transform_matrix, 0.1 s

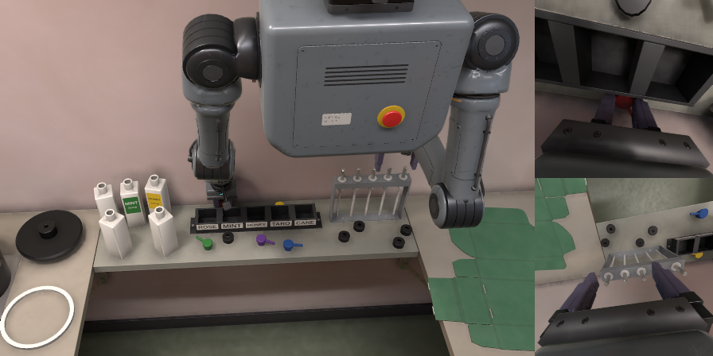R 291 -248 283, 0 0 -100, 0 100 0, 94. L 406 257 27, 17 0 -98, 2 100 0, 31. Base. Camera -805 222 1336, 71 -7 -70, -8 -100 1
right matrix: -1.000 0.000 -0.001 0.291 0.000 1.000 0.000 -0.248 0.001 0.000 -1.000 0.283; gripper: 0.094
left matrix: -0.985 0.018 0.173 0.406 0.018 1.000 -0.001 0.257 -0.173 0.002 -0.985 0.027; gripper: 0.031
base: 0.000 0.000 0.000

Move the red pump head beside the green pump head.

right matrix: -1.000 0.000 -0.001 0.291 0.000 1.000 0.000 -0.248 0.001 0.000 -1.000 0.284
left matrix: -0.985 0.018 0.173 0.404 0.018 1.000 0.000 0.258 -0.173 0.003 -0.985 0.061; gripper: 0.000
